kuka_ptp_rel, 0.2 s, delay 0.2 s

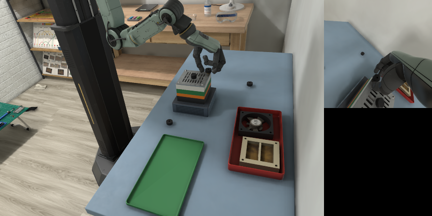R joints 10 2 118 17 -86 -25, 551 -4 152, 1 -1 -100, 94 33 0, 29, tips 19 33 148, 31 80 150, 8 80 150, -13 48 79. Torso joints 757. Camera 876 -818 623, -46 66 -60, 86 50 -12

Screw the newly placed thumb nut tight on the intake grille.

PTP_REL {A1 1.56, A2 4.87, A3 -6.30, A4 7.05, A5 -8.00, A6 -15.75}
GRIP(19.8)
SET_thumb({thumb_x -0.8, thumb_y 1.9, thumb_z 0.0})
SET_index({index_x 0.0, index_y -2.0, index_z 0.0})
SET_middle({middle_x 0.0, middle_y -1.0, middle_z 0.0})
